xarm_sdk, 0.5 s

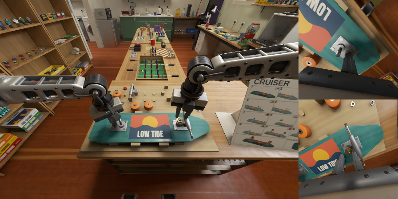R 370 -138 123, 1 0 -100, -22 -98 0, 25. L 369 162 71, 1 0 -100, -50 87 -1, 0. Base. Head 0 45. Camera 119 -1 468, 71 0 -71, 0 -100 0
right.set_servo_cartesian([369.7, -138.3, 123.3, 179.9, -0.3, -12.6])
right.set_gripper_position(197)
left.set_servo_cartesian([369.5, 162.4, 71.0, -179.5, 0.5, -150.1])
left.set_gripper_position(0)
base.move(0.0, 0.0, 0.0)
head.move(-0.1, 45.0)

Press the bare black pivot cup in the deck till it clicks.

right.set_servo_cartesian([371.4, -137.9, 122.9, 179.9, -0.2, -12.6])
left.set_servo_cartesian([369.8, 162.8, 92.4, -179.7, 0.0, -150.1])
base.move(0.2, 0.0, 0.0)
head.move(-0.2, 44.9)
